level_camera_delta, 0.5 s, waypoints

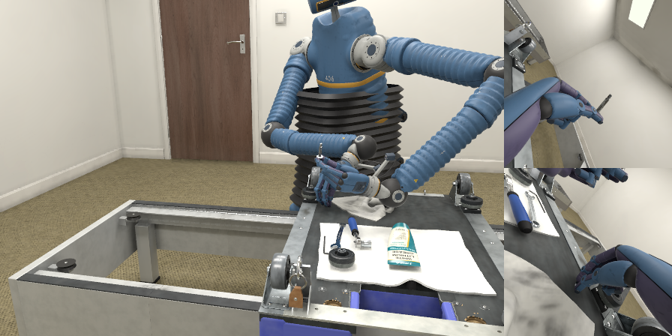R 242 499 1353, -29 95 -15, -84 -33 -42, 4, tips 15 32 144, 23 48 142, 6 52 142, -8 33 66. L 195 315 1218, -76 -40 52, 56 2 83, 0, tips 19 -32 145, 14 -52 142, 7 -36 66, -10 -36 57. Camera 517, -1 27 96, 100 2 0

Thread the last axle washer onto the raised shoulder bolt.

R484502495500500500498t500502500i500500500m500498500r500500501 L500500500t499478497i504523488m501500500r500500500
